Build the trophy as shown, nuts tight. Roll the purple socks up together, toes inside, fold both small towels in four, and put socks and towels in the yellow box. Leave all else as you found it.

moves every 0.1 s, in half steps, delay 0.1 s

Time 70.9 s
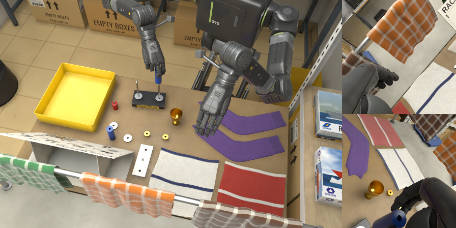C558 R487738454500600500535500406019t515529624i524564625m506564625r490543556l478542551e435712538 L529710380500600500550500587096t515512623i521394624m504394625r487393622l472396602e593718415

hold
R501500502
R501504502502500499500
R501506502501500497500
R503504501501500497500
R501504502
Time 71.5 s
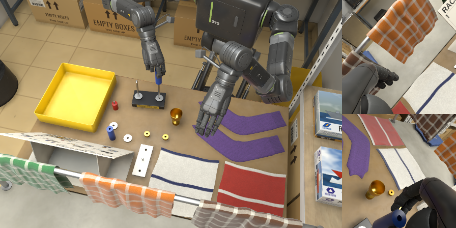C558 R487739454501600501535500406019t515529624i524564625m506564625r490543556l478542551e435713538 L529710380500600500550500587096t515512623i521394624m504394625r487393622l472396602e593718415

R503504501
R501506502
R503504501
R503504501
R503504501
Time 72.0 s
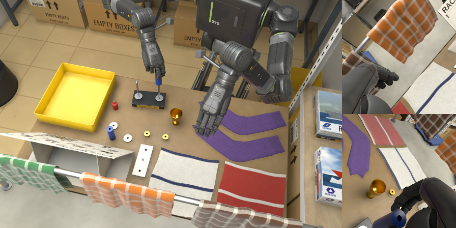C558 R486741454502600501535500406019t515529624i524564625m506564625r490543556l478542551e435714538 L529710380500600500550500587096t515512623i521394624m504394625r487393622l472396602e593718415

R503504501
R501502502
hold
hold
R503498501
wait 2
R504504502
